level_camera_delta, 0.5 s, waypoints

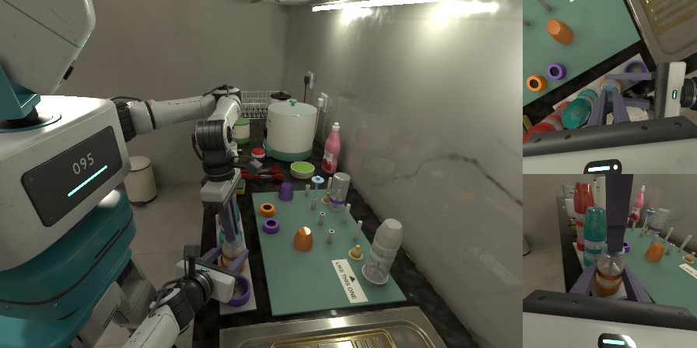R -60 531 490, 32 37 87, 94 1 -34, 54. L -61 463 490, 12 99 -3, -22 0 -98, 13. Base. Camera 589, 1 51 86, 100 -3 0

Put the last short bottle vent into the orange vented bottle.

R500501500500500500490 L500502500500500500513 B500500500
